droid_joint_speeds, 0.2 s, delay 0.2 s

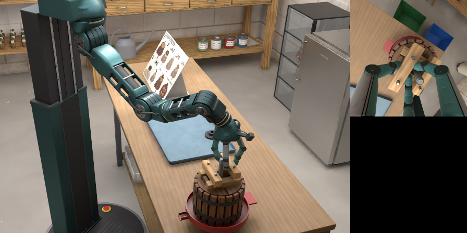R joints 9 52 69 29 -88 126, 692 -56 258, 17 -11 -98, -66 -75 -3, 29, tips 0 -27 152, 18 11 150, -18 10 150. Torso joints 702. Base. Camera 1107 -1163 1143, -42 75 -52, 86 50 2

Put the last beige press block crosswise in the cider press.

[0.01, -0.06, 0.02, 0.01, 0.05, -0.03, 0.91, 0.000, 0.000, 0.000, 0.000, 0.000, 0.000, 0.000, 0.000, 0.000, 0.000, 0.000, 0.000, 0.00]
